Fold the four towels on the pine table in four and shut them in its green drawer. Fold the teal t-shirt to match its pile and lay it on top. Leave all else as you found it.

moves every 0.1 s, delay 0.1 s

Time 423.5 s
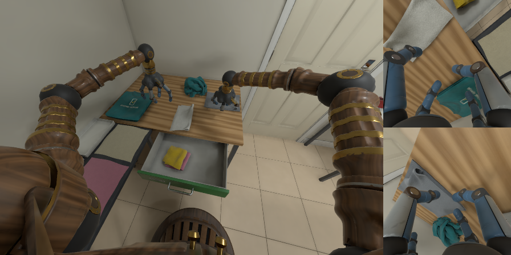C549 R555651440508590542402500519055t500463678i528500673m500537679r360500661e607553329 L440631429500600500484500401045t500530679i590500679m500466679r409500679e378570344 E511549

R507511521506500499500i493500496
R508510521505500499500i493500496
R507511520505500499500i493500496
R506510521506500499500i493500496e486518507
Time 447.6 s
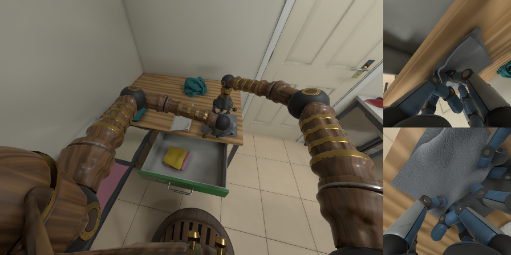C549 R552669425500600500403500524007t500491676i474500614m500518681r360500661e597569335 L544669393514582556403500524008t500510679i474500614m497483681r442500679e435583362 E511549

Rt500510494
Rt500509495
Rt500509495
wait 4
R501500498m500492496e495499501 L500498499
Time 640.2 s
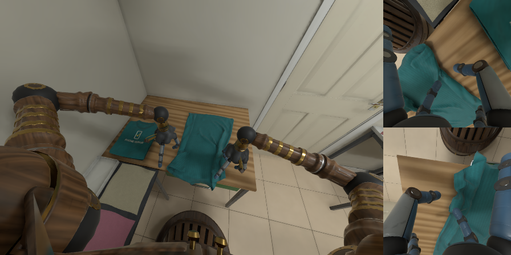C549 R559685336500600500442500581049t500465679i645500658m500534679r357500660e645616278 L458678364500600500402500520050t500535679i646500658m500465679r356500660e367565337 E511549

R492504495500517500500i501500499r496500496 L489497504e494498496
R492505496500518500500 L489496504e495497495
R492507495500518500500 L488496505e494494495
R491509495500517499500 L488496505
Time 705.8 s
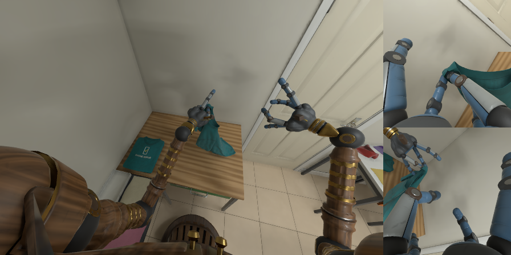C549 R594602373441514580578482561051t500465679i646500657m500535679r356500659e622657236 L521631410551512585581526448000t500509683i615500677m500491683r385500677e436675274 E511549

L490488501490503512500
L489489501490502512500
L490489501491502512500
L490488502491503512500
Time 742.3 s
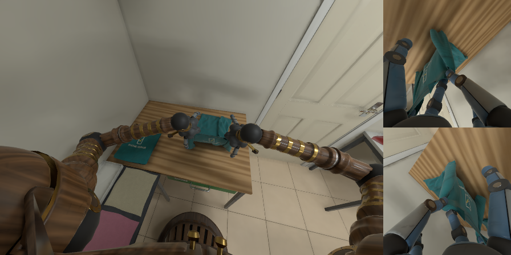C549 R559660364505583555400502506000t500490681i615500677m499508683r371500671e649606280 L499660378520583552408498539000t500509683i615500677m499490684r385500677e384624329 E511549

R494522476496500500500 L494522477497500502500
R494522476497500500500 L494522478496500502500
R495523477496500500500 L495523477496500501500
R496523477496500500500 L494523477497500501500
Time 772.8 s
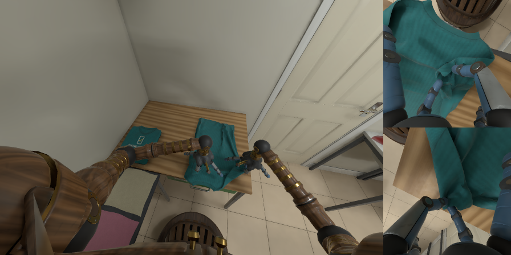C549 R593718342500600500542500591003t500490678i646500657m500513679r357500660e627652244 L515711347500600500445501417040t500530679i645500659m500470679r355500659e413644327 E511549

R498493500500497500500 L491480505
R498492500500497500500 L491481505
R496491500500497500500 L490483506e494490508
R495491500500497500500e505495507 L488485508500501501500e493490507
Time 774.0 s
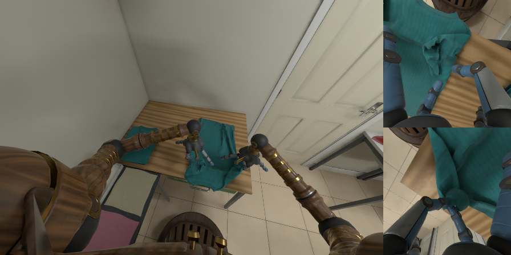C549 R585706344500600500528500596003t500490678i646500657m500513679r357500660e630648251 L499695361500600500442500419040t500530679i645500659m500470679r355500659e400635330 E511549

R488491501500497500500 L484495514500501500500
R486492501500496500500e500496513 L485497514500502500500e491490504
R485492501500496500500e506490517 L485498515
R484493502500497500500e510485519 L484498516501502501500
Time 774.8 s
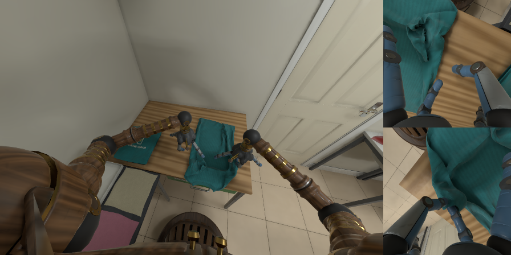C549 R572699346500600500518500598003t500490678i646500657m499513679r357500660e632643262 L486693375500600500438500422040t500530679i645500659m500470679r355500659e392628331 E511549

R483494502500497500500e505485521 L485498516500502500500
R484496502500496500500e502489519 L486499516
R483498502500496501500e496496515 L488498516501501500500
R481500502500496501500 L489498516501501500500
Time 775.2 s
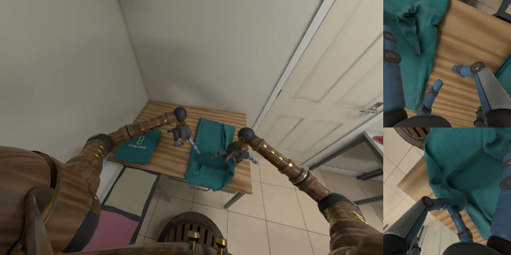C549 R565698347501600500513500599003t500490678i646500657m499513679r357500660e633638269 L480693383500600500436500423040t500530679i645500659m500470679r355500659e389625331 E511549

R480502502500496500500 L489499516500502500500
R480504503500496500500 L489499517
R480506503501496500500 L490499517501501500500
R480506503501496500500 L491499517501501500500
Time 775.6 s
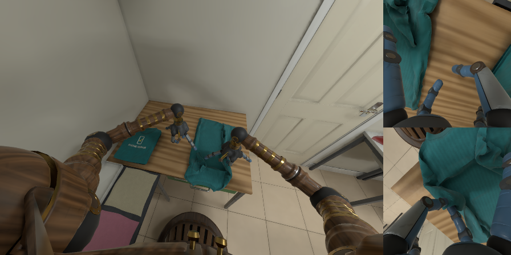C549 R556700349501600500506500600003t500490678i646500657m499513679r357500660e628640275 L476693391500600500434500425040t500530679i645500659m500470679r355500659e389623333 E511549

R480507502500497501500 L492499515
R480508502500497501500 L494499513500501500500
R482510502501496500500 L496499511
R483512502501496500500e490500511 L497499509
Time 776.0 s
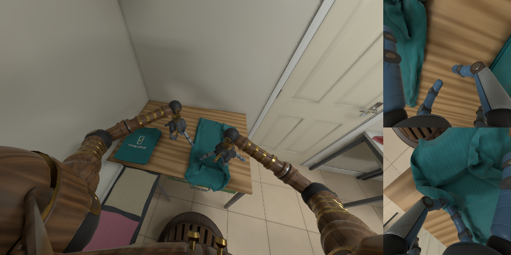C549 R548704350501600500501500600003t500490678i646500657m499513679r357500660e623641279 L473693397500600499433500425040t500530679i645500659m500470679r355500659e390621334 E511549

R483513501500497500500 L497499507501500500500
R484513501500498500500 L498499506
R484513501501497501500 L498499505
R485514502501497501500 L498499504
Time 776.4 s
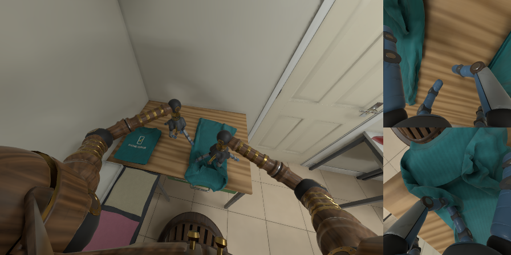C549 R541710351501600500497500600003t500490678i646500657m499513679r357500660e619643283 L472693400500600500433500425040t500530679i645500659m500470679r355500659e390621335 E511549

R486515501500497500500 L500499502
R487515501500498500500
R490512501501498500500 L500499500
R493509500
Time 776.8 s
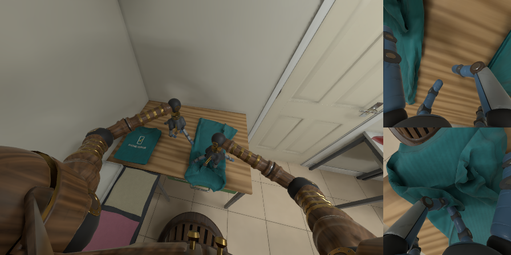C549 R535717352501600500493501600003t500490678i646500657m499513679r357500660e614645285 L472693401500600500433500425040t500530679i645500659m500470679r355500659e390620335 E511549

hold
R499501499
hold
hold
hold
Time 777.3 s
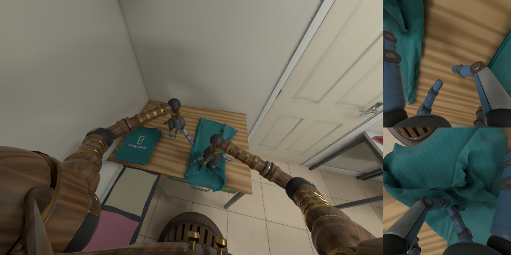C549 R534718353501600500493500600003t500490678i646500657m499513679r357500660e613645285 L472693401500600500433500425040t500530679i645500659m500470679r355500659e390620335 E511549

hold
L501499498
L502499498
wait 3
R501498499t500491501m502505500
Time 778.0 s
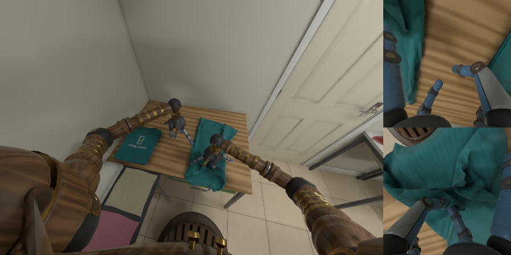C549 R534718353501600500493500600003t500490678i646500657m499513679r357500660e613645285 L472693401500600500433500425040t500530679i645500659m500470679r355500659e391620335 E511549

R501496499t500483501m502512500
R500496499t500478500m502520499
R500496499t500482500m501519500
R500496499t500492500m500511500
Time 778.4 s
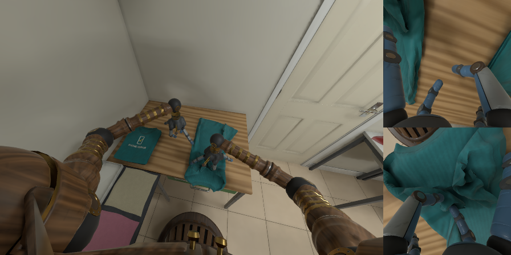C549 R534717352501600500493500600039t500470678i646500657m501529678r357500660e613645285 L472693401500600500433500425040t500530679i645500659m500470679r355500659e391620335 E511549

R501496499m499503501e501496505
R501496499m499500500r498500498
R500496500t500504498i498500502m500495498r499500499
R500497499t500501500i500500501m500501500r497500498
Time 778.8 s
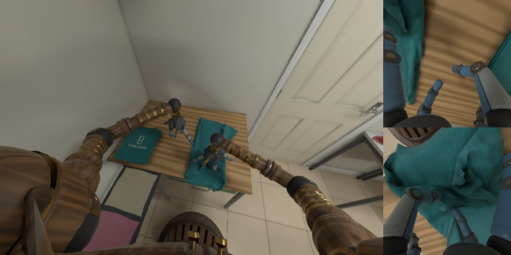C549 R534715353501600500493500600044t500468678i646500657m500532678r357500661e614644286 L472693401500600500433500425040t500530679i645500659m500470679r355500659e391620335 E511549

Rt500502499i499500502m500496499r498500498
Rt500504499i494500505m500493498r501500501
Rt500506497i493500506m500490496r508500506
Rt500505498i490500508m500493497r508500506
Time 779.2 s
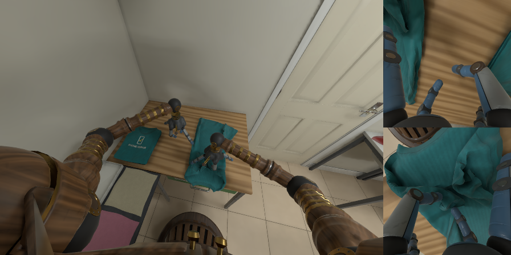C549 R534715352501600500493500600033t500473677i638500664m500525676r358500661e614644286 L472693401500600500433500425040t500530679i645500659m500470679r355500659e391620335 E511549

R501498500t500496502i510500492m500507503r496500496 L500498499
R502492500t500494503i512500490 L500496499
R504484501i512500490 L499494499
R508475503i504500496 L498491499e499493504
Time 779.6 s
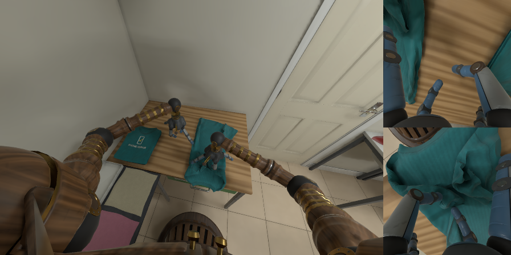C549 R535712353501600500493500600042t500469678i646500658m500531678r355500658e615643286 L472692401500600500433500425040t500530679i645500659m500470679r355500659e390620335 E511549

R511470504 L498488500
R514470506499499500500 L498487501
R517472508i503500497 L499489501
R520475510500499500500i503500497e513484507 L499489503
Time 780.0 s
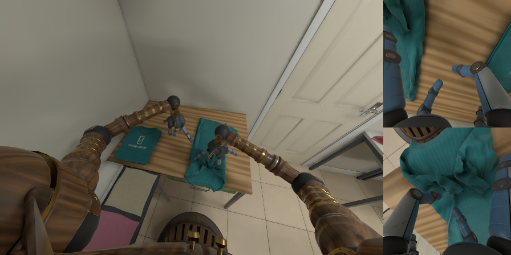C549 R541699356501600500492500600044t500468679i642500661m500532679r354500657e619638288 L471687402500600500433500425040t500530679i645500659m500470679r355500659e389617337 E511549

R524477512500498500500 L500489503
R526478512500498500500 L500490503
R527478512500498500500i503500497 L500490503
R526479512 L500490504
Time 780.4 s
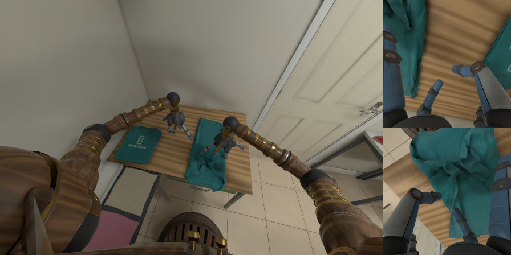C549 R551689362500600500489500599044t500468679i641500662m500532679r354500657e626631289 L470683404500600500433500425040t500530679i645500659m500470679r355500659e389615338 E511549

R526479513500498500500i503500497 L500490504
R526480513i503500497 L500490503
R527480514500498500500i503500497 L500489503
R527482514500497500500i503500497e510481506 L501489504
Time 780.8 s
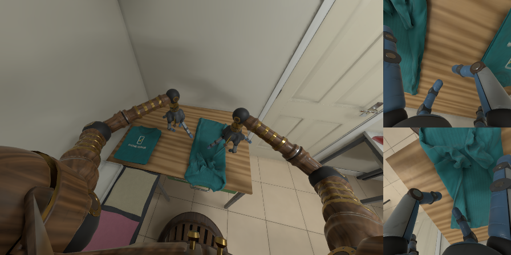C549 R563680368500600500486500599044t500468679i639500663m500532679r354500657e631625290 L470679406500600500433500425040t500530679i645500659m500470679r355500659e389613339 E511549

R528484515500497499500i503500497 L501489504
R528485516500497500500 L501489504
R528487517500496500500 L501489504
R528488518500496500500 L501489504
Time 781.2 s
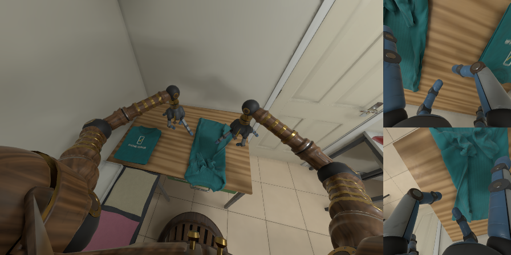C549 R575674375500600499480501598044t500468679i637500665m500532679r354500657e635618291 L471674408500600500433500425040t500530679i645500659m500470679r355500659e390610341 E511549

R528488518501496500500i506500495 L501488504e504490507
R528488517501496499500 L501488504
R528489517500496499500 L500488504
R523491514500497500500i505500496e503485507 L500491503
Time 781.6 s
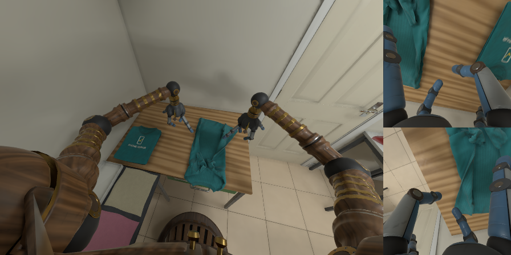C549 R588669383500600499474501597044t500468679i639500663m500532679r354500657e637612293 L471669410500600500433500425040t500530679i645500659m500470679r355500659e391607343 E511549

R516493509501498500500i505500496 L500493502
R508496504i505500496
Ri504500496 L500498499
Ri503500497
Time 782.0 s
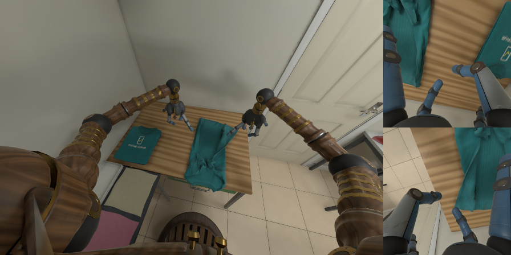C549 R592668386500600500472500596044t500468679i644500660m500532679r354500657e639609293 L471668411500600500433500425040t500530679i645500659m500470679r355500659e391606344 E511549

hold
hold
hold
B502500500
B508500500
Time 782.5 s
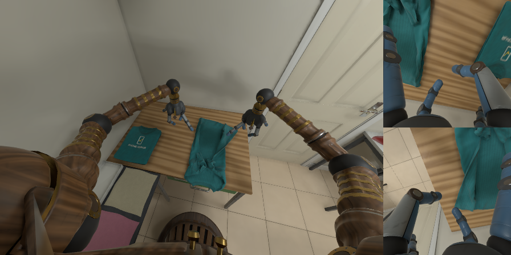C549 R592668386500600500472500596044t500468679i646500658m500532679r354500657e639609293 L471668411500600500433500425040t500530679i645500659m500470679r355500659e391606344 E511549

B516500500
B524500500
B531500500
B535500500
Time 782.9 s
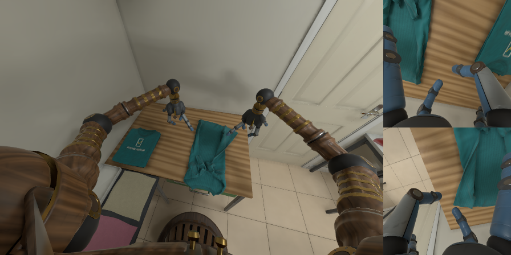C549 R592668387500600500472500596044t500468679i646500658m500532679r354500657e639609294 L472668412500600500433500425040t500530679i645500659m500470679r355500659e392606345 E511549

B537500499
B537500499
B534500500
B530500500
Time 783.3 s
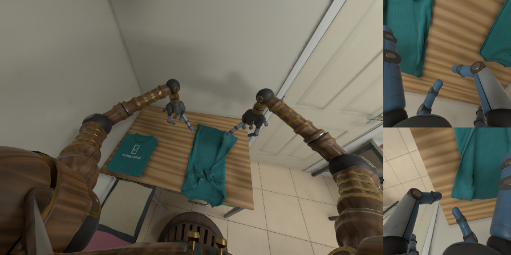C549 R592668386500600500472500596044t500468679i646500658m500532679r354500657e639609292 L471668411500600500433500425040t500530679i645500659m500470679r355500659e391606343 E511549

B524500500
B517500500
B509500500
hold
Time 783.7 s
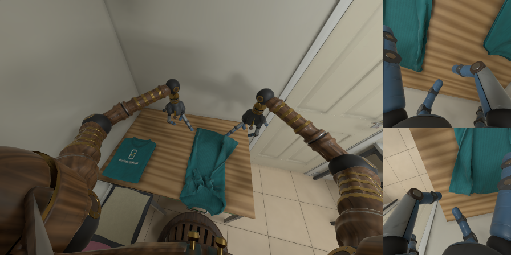C549 R592668385500600500472500596044t500468679i646500658m500532679r354500657e639609292 L471668410500600500433500425040t500530679i645500659m500470679r355500659e391606342 E511549

hold
hold
hold
hold
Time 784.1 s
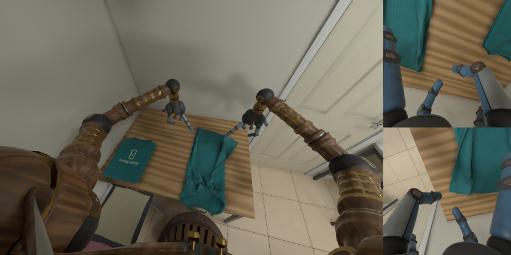C549 R592668386500600500472500596044t500468679i646500658m500532679r354500657e639609294 L471668411500600500433500425040t500530679i645500659m500470679r355500659e391606344 E511549

hold
hold
hold
hold
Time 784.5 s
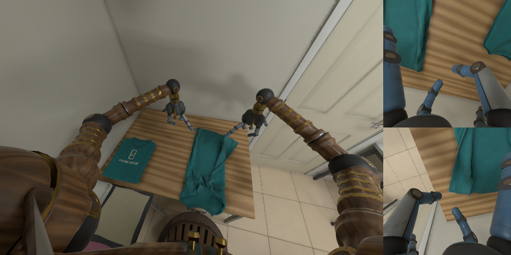C549 R592668386500600500472500596044t500468679i646500658m500532679r354500657e639609293 L471668411500600500433500425040t500530679i645500659m500470679r355500659e391606344 E511549

hold
R500502499 L500502499
R500508499e498508503 L500508499e504508502
R500515499e498516503 L500515499e503516502
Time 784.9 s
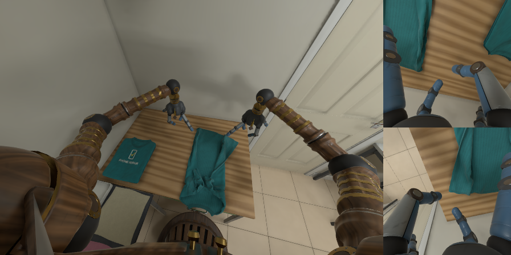C549 R592668386500600500472500596044t500468679i646500658m500532679r354500657e639609293 L471669411500600500433500425040t500530679i645500659m500470679r355500659e391606344 E511549

R500521499e497522503 L500521499e503522502
R499525499e497524503 L500525499e504524501
R499525499e497523503 L499525499e504524501
R500522499e497521503 L499522499e503522501
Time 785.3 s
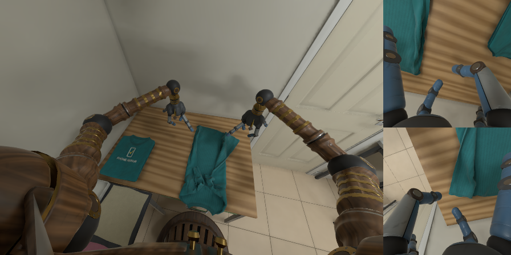C549 R592670386500600500472500596044t500468679i646500658m500532679r354500657e638610293 L471670411500600500433500426040t500530679i645500659m500470679r355500659e392607343 E511549

R500518499e498519503 L500518499e503519502
R500519498e498520503 L500519498e503520502
R500519498e498521503 L500519498e503521502
R500518499e498520503 L500518499e503520502
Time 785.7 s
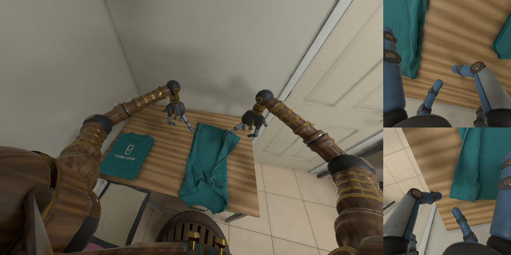C549 R592670386500600500472500596044t500468679i646500658m500532679r354500657e638610293 L471670411500600500433500425040t500530679i645500659m500470679r355500659e392607344 E511549

R500512499e499516504 L500512499e503516503
R499505499 L499505499
hold
hold
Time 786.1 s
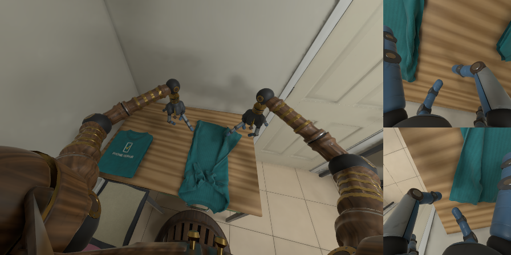C549 R592668386500600500472500596044t500468679i646500658m500532679r354500657e639609293 L471668411500600500433500425040t500530679i645500659m500470679r355500659e391606344 E511549

R500500499
hold
hold
R499502500500504500500
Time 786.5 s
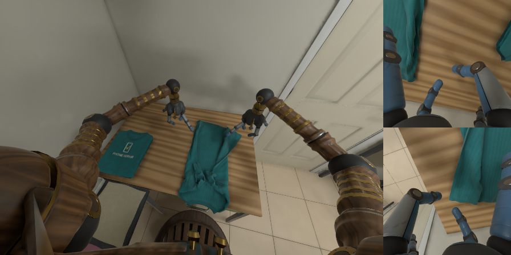C549 R592668386500600500472500596044t500468679i646500658m500532679r354500657e639609293 L471668411500600500433500425040t500530679i645500659m500470679r355500659e391606344 E511549

R498505502500508500500 L500499499
R497509504500512500500
R496512506500515500500
R494513506500516500500
